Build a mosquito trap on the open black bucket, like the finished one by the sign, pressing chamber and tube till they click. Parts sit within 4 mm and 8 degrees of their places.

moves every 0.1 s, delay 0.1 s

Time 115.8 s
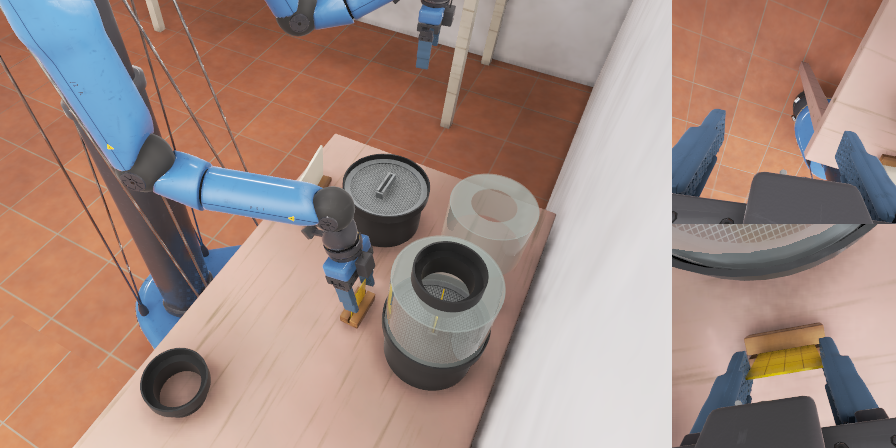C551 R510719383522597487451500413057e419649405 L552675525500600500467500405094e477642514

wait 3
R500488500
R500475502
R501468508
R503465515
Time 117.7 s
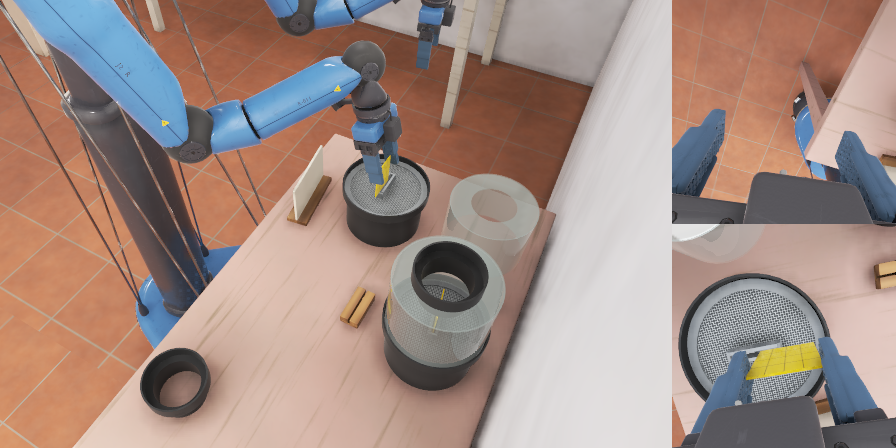C551 R523684437521597486450498413057e437644418 L552676525500600500467500405094e477642514

R504505514
R501501504
hold
hold
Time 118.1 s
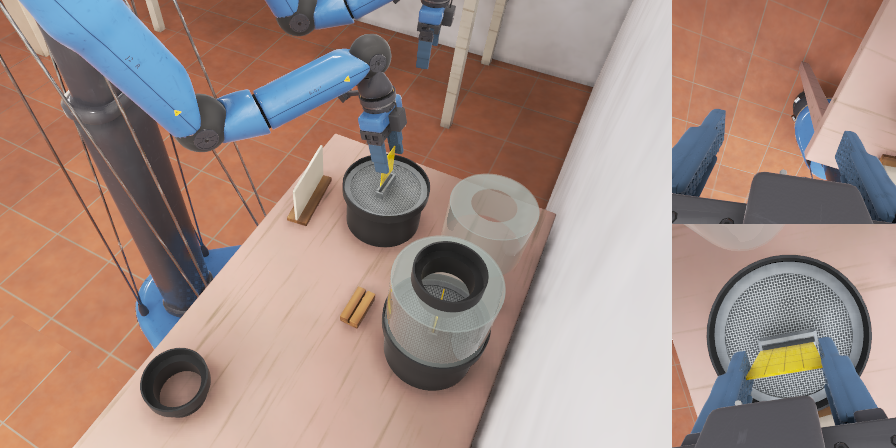C551 R526687445522597487450499413057e440642422 L552676525500600500467500405094e477642514

hold
R500500500
R500501500502500499500
R499502499504500498500
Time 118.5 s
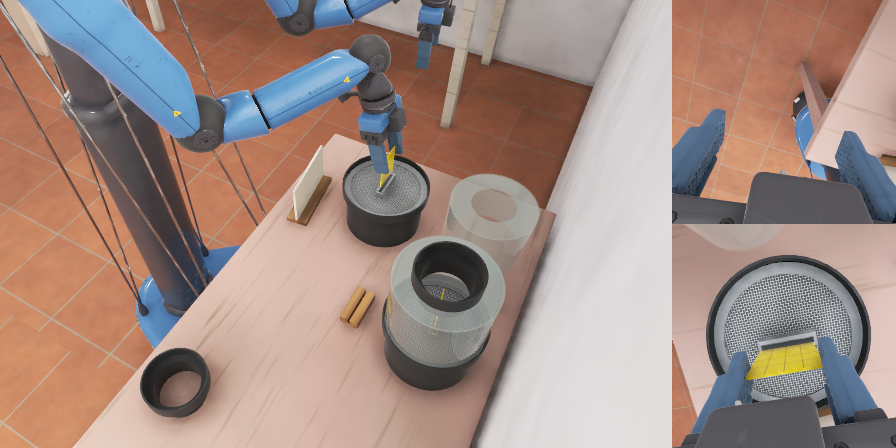C551 R526687445522597487451500413057e440642422 L552676525500600500467500405094e477642514

R499503497505500497500
R499503498506500496500
R499504498504500497500
R500504499
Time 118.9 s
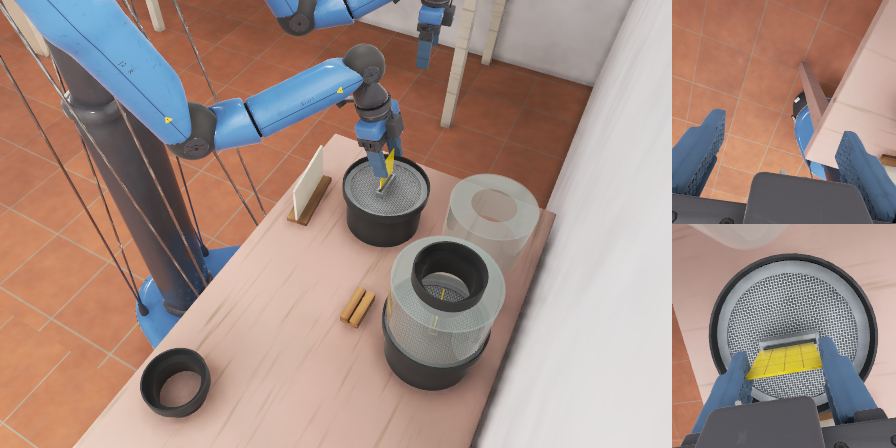C551 R525688444526596495451509413057e436644419 L552675525500600500467500405094e477642514

R500506500
R499505500
R498502498
R499501499498499501500
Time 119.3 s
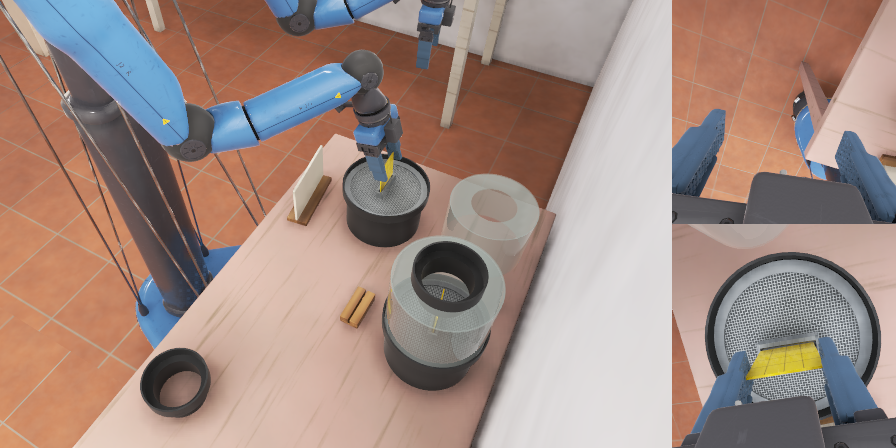C551 R525690443527596495451509413057e435644418 L552676525500600500467500405094e477642514

R500502501496500503500
R501503502496500503500
R501505501497500501500
R501505501498500501500
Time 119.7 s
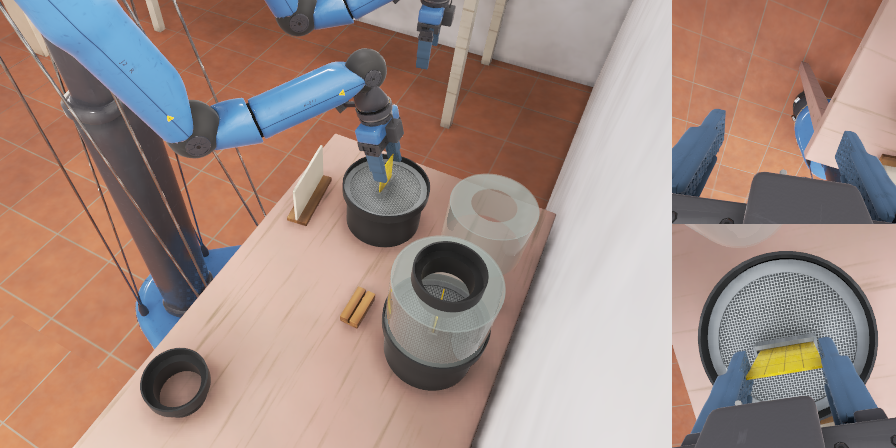C551 R525692444524597490451503413057e437643420 L552675525500600500467500405094e477642514

R500505502
R500505501499500501500
R500505501498500501500
R500503501
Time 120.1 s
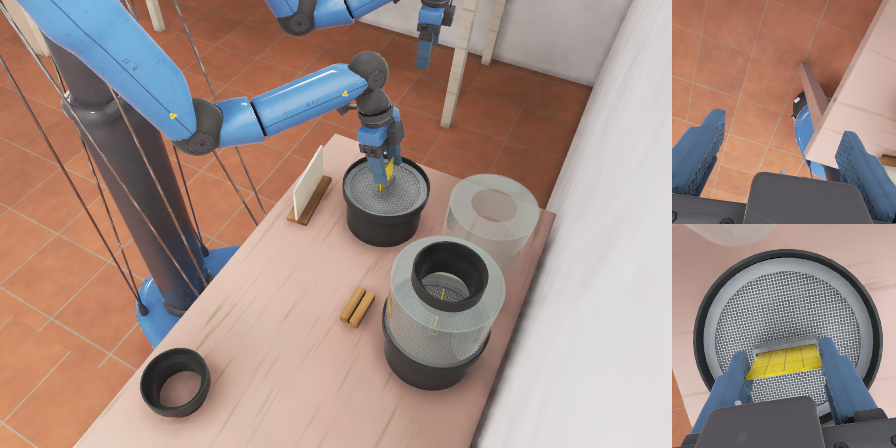C551 R526694444522597488451501413057e439643421 L552675525500600500467500405094e477642514

hold
hold
R500500500500500500517 L500500500500500500478
hold
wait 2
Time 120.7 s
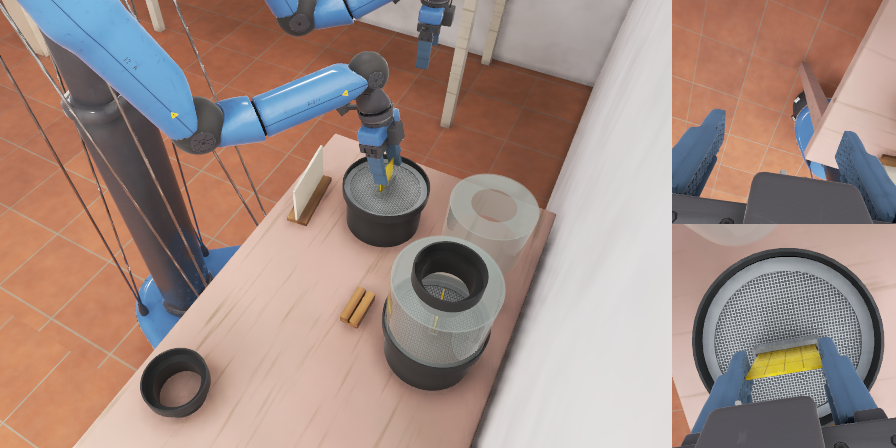C551 R526695444522597487451500413057e439642421 L552676525500600500467500405094e477642514

hold
R500500500
hold
hold
R500496500 L501500496
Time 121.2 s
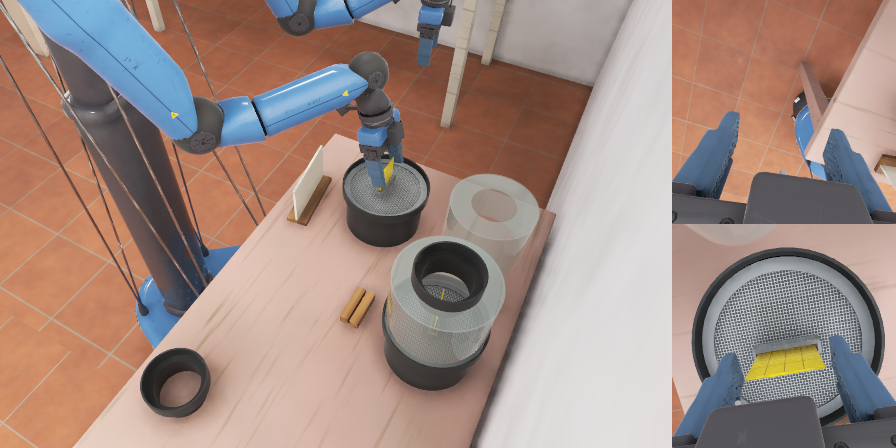C551 R526695444522597487451500413074e439642421 L552676525500600500467500405072e477642514

R500486500 L505502486499498498500
R499476498 L509503474498497495500
R496471494500498500500 L513504462498496494500
R491473485500496499500 L516505455498495493500
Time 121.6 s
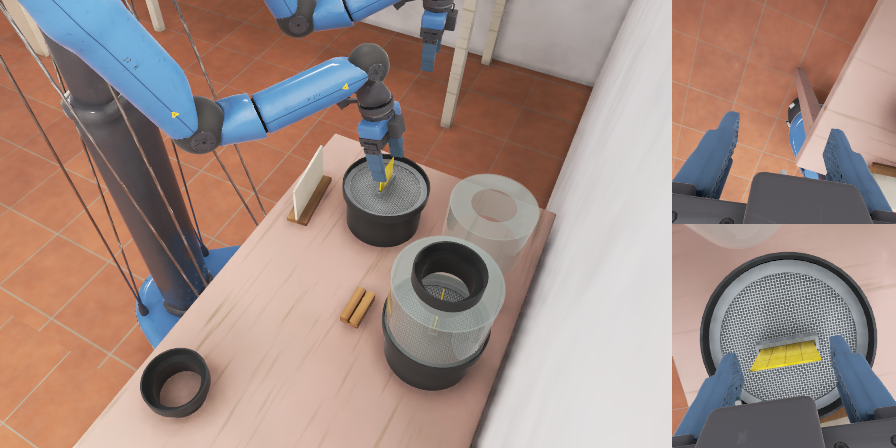C551 R525687444522597487451500413074e439643421 L555677516505600498470500404072e477643511

R482484470499494499500 L517506452498494492500
R474496459499493500500 L516506452498494491500
R471504455500493500500 L516506453498494491500
R470508454499492501500 L516507453498494492500
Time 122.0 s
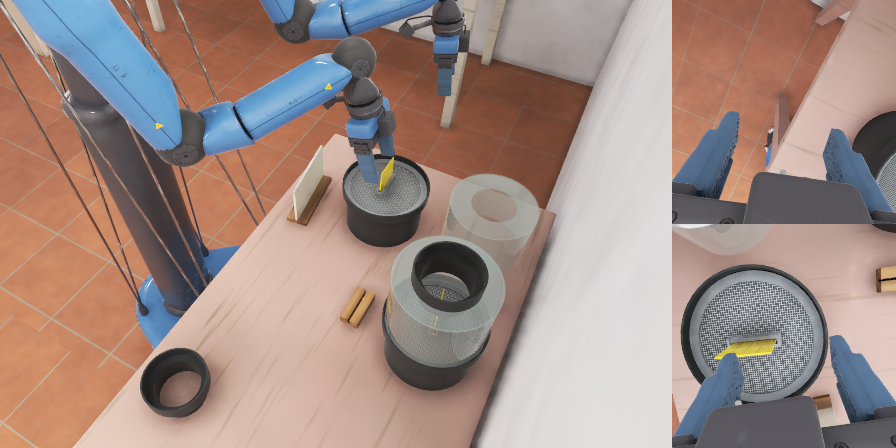C551 R518681432524596489458500409074e431646415 L562679498515599497478500402072e476643506

R470510455499492502500 L516507453498495492500
R470512456500492502500 L517507454498495491500
R471512457500493503500 L518506454499494491500
R470512457500493504500 L517505454499494491500
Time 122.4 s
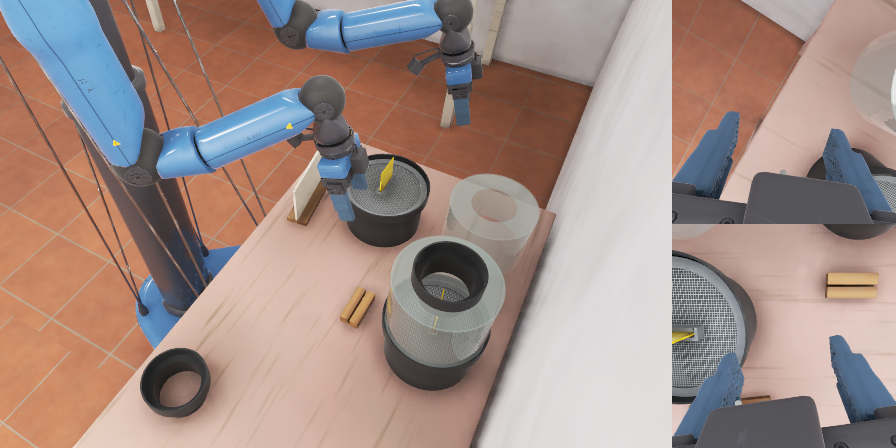C551 R503686410523597493472500404074e411649408 L571683475529596497488500401072e478641498

R469513457501492505500 L517504453499495491500
R468514458502492505500 L517505453499495491500
R468514459503493505500 L517506454499495491500
R468514460504493504500 L515509459499495491500
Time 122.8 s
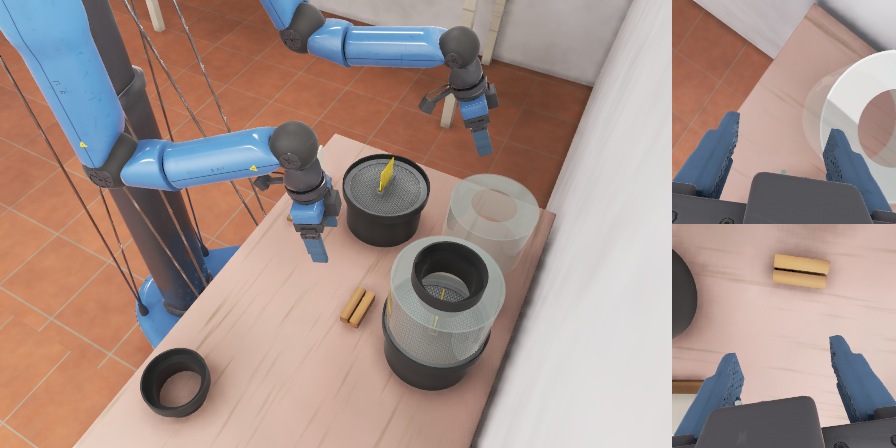C551 R489692391517599498483501401074e402649409 L578685454542591499496501400072e483637488

R468514460505493503500 L511512471499496493500
R466513461505493502500 L507513484500497495500
R466512462506493501500 L503507494
R465513462506493499500
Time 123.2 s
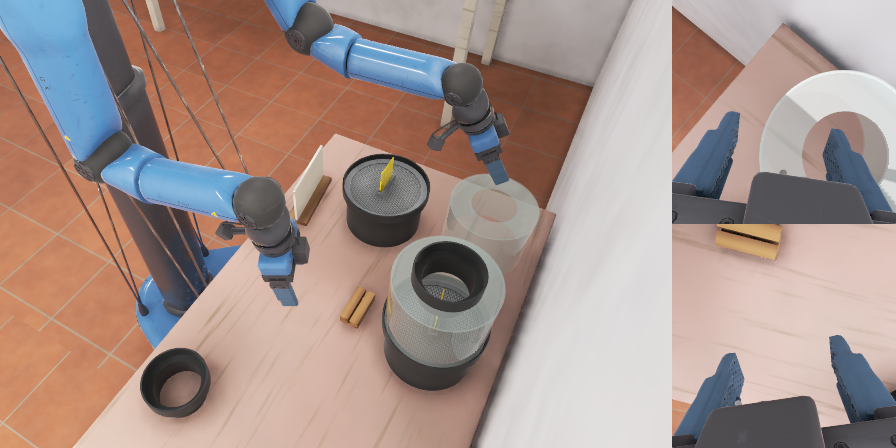C551 R475698373514599509494509401074e401649412 L582690442550587501502501400072e485634483

R465512462504493497500
R464511463503493496500
R464510463502493494500 L500500500
R464510462500493493500
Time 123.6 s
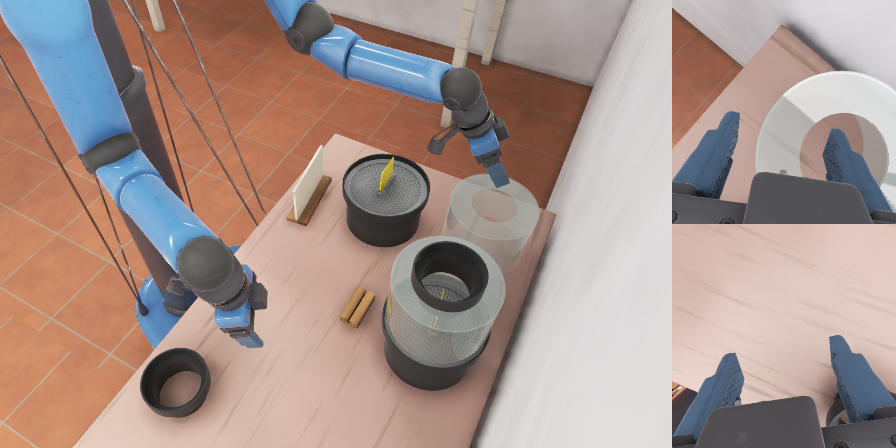C551 R459703357518597518506517402074e404649412 L582690443550587501502500400072e485634483

R463509461497493492500
R463507461495493492500
R464506460493492493500
R466505462492493495500
